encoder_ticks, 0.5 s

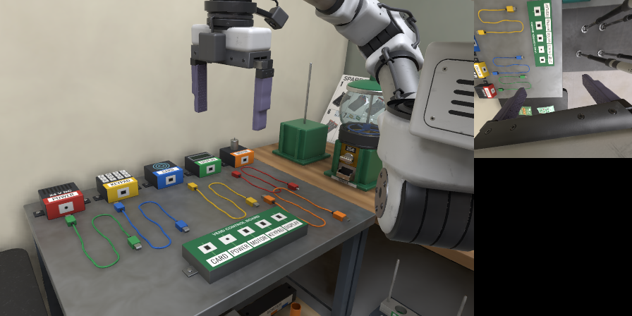R joints 51 114 -49 125 132 -106 -13, 505 102 1169, 4 -3 -100, -98 -19 -4, 110. Torso joints 627. Base. Camera 108 397 1286, 73 -58 -36, -61 -79 3
2633,3350,1486,3465,3548,839,1898,110,627,0,0,2048

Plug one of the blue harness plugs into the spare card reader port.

2633,3349,1485,3465,3547,839,1897,110,627,41,-13,2059
